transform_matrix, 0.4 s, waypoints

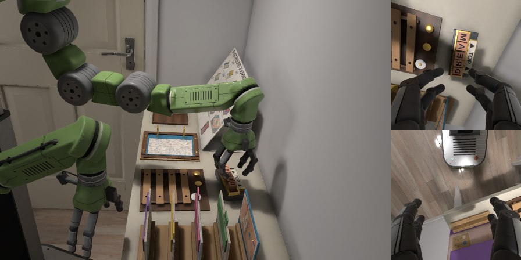R 377 -96 100, 0 0 -100, 0 100 0, 126, tips 18 -74 147, 18 74 147, -18 74 147, -18 -74 147. L 635 242 102, 2 -1 -100, 80 60 1, 46, tips 18 31 146, 18 -31 146, -18 -30 146, -18 30 146. Base. Camera 715 -569 743, -21 82 -54, 95 30 8
right matrix: -1.000 0.000 -0.003 0.377 0.000 1.000 0.000 -0.096 0.003 0.000 -1.000 0.100; gripper: 0.126; thumb: 0.018 -0.074 0.147; index: 0.018 0.074 0.147; middle: -0.018 0.074 0.147; ring: -0.018 -0.074 0.147
left matrix: -0.600 0.800 0.016 0.635 0.800 0.600 -0.005 0.242 -0.014 0.010 -1.000 0.102; gripper: 0.046; thumb: 0.018 0.031 0.146; index: 0.018 -0.031 0.146; middle: -0.018 -0.030 0.146; ring: -0.018 0.030 0.146
base: 0.000 0.000 0.000

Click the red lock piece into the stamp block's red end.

right matrix: -1.000 0.000 -0.001 0.376 0.000 1.000 -0.001 -0.095 0.001 -0.001 -1.000 0.101
left matrix: -0.965 0.248 0.090 0.550 0.248 0.969 -0.016 0.325 -0.091 0.007 -0.996 0.116; gripper: 0.047; middle: -0.018 -0.031 0.146
base: 0.000 0.000 0.001
